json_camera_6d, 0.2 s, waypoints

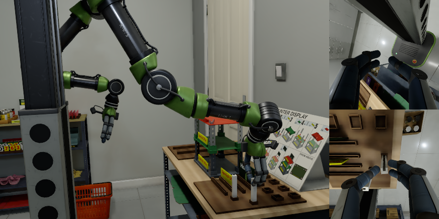R 301 236 959, 3 99 14, 27 13 -95, 17, tips 0 -18 145, 12 16 147, -12 17 146. L -254 119 1200, -5 83 -55, -36 50 79, 17, tips 0 18 145, 12 -16 146, -12 -16 146. Base. Camera 474, -3 -99 -14
{"right": {"position": [0.301, 0.236, 0.959], "rotation": [0.962, -0.071, 0.263, 0.270, 0.129, -0.954], "gripper": 0.017, "thumb": [0.000, -0.018, 0.145], "index": [0.012, 0.016, 0.147], "middle": [-0.012, 0.017, 0.146]}, "left": {"position": [-0.254, 0.119, 1.200], "rotation": [-0.930, -0.242, -0.277, -0.364, 0.499, 0.786], "gripper": 0.017, "thumb": [0.000, 0.018, 0.145], "index": [0.012, -0.016, 0.146], "middle": [-0.012, -0.016, 0.146]}, "base": [0.000, 0.000, 0.000]}

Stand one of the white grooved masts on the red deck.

{"right": {"position": [0.301, 0.243, 0.960], "rotation": [0.965, -0.065, 0.256, 0.262, 0.123, -0.957], "gripper": 0.008, "thumb": [0.000, -0.013, 0.145], "index": [0.012, 0.010, 0.147], "middle": [-0.012, 0.012, 0.146]}, "left": {"position": [-0.254, 0.119, 1.200], "rotation": [-0.930, -0.243, -0.277, -0.364, 0.500, 0.786], "gripper": 0.017, "thumb": [0.000, 0.018, 0.145], "index": [0.012, -0.017, 0.147], "middle": [-0.012, -0.016, 0.146]}, "base": [0.000, 0.000, 0.000]}
